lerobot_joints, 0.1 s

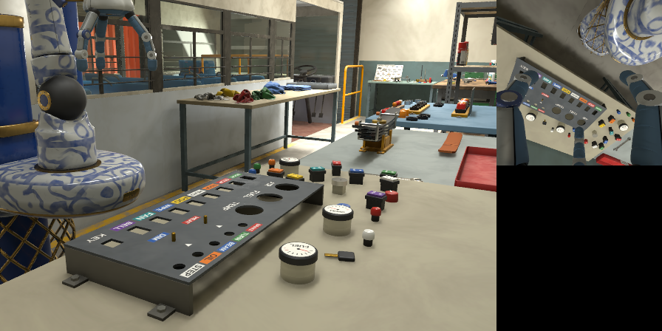R joints 3 -12 -17 107 -4 85 -109, 331 -115 306, 0 0 -100, 0 100 0, 134, tips 0 -75 147, 65 37 147, -65 37 147. Torso joints 495. Base. Camera 939 -786 322, -41 88 -24, 90 43 1
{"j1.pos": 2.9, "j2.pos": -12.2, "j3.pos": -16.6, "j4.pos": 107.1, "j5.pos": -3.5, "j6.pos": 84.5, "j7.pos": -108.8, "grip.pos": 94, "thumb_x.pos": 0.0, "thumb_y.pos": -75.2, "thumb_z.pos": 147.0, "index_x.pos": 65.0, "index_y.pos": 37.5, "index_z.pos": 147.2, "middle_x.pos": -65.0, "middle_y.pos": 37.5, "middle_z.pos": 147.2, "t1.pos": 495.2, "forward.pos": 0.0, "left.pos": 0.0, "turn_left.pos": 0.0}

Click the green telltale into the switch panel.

{"j1.pos": 1.1, "j2.pos": -14.6, "j3.pos": -12.2, "j4.pos": 108.9, "j5.pos": -3.1, "j6.pos": 85.3, "j7.pos": -101.7, "grip.pos": 82, "thumb_x.pos": 0.0, "thumb_y.pos": -66.2, "thumb_z.pos": 146.0, "index_x.pos": 56.0, "index_y.pos": 32.5, "index_z.pos": 146.2, "middle_x.pos": -56.0, "middle_y.pos": 32.5, "middle_z.pos": 146.2, "t1.pos": 495.1, "forward.pos": 0.0, "left.pos": 0.0, "turn_left.pos": 0.0}
